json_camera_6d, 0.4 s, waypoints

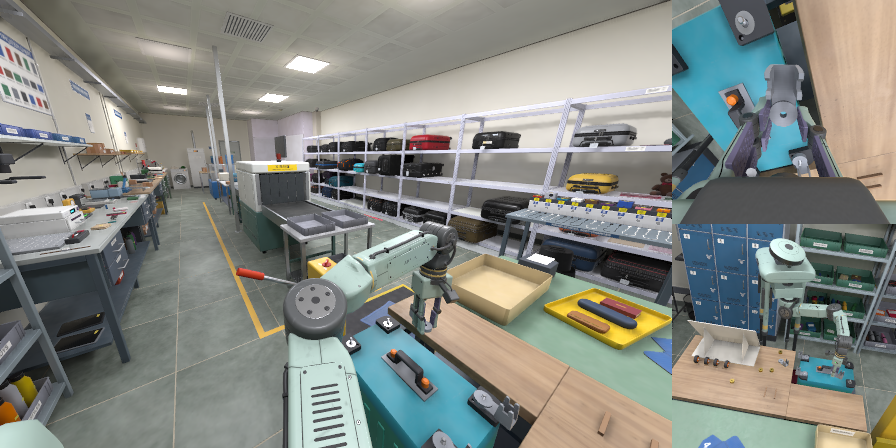R 247 268 623, 0 96 28, 97 -7 23, 33. Base. Head 37 17. Camera 535, 0 -96 -29
{"arm": {"position": [0.247, 0.268, 0.623], "rotation": [-0.235, -0.273, 0.933, 0.972, -0.068, 0.225], "gripper": 0.033}, "base": [0.000, 0.000, 0.000], "head": [0.650, 0.293]}

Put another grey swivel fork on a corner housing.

{"arm": {"position": [0.181, 0.258, 0.700], "rotation": [-0.497, -0.253, 0.830, 0.868, -0.148, 0.474], "gripper": 0.022}, "base": [0.000, 0.000, 0.000], "head": [0.650, 0.293]}
